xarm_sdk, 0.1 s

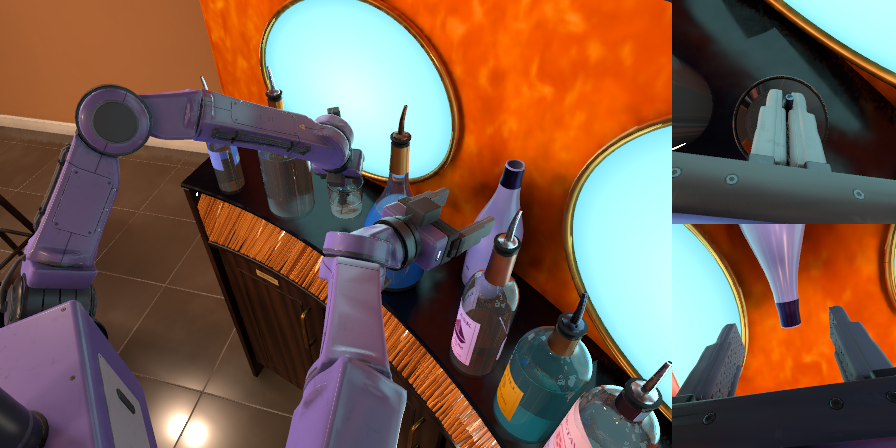R 648 35 257, 96 16 -21, -16 99 0, 74. L 640 377 99, 38 43 -82, 75 -66 -1, 6. Camera 272 -315 717, 31 65 -70, 87 -48 -5
right.set_servo_cartesian([647.5, 34.8, 257.2, -179.3, 77.6, -170.1])
right.set_gripper_position(668)
left.set_servo_cartesian([639.8, 376.8, 98.7, -179.6, -35.1, 48.2])
left.set_gripper_position(58)

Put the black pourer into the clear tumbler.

right.set_servo_cartesian([647.0, 34.6, 257.5, -179.4, 77.7, -170.1])
left.set_servo_cartesian([639.0, 376.6, 82.5, -179.7, -35.1, 48.2])
left.set_gripper_position(0)
